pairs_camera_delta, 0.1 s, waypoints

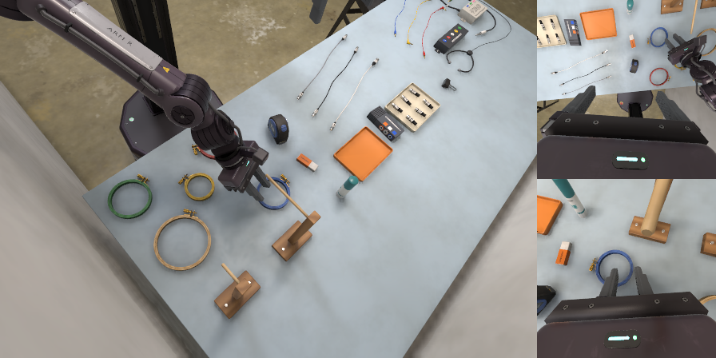R -17 27 721, 44 58 68, -41 81 -43, 30. L 130 -300 512, -14 41 90, -83 44 -33, 110. Camera 725, 14 -41 -90

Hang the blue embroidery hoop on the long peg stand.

R: position x=+0 y=+4 z=+4 rotation rx=-0.2 ry=+0.1 rz=+0.0 | L: position x=+0 y=-1 z=+0 rotation rx=-0.1 ry=+0.0 rz=+0.0
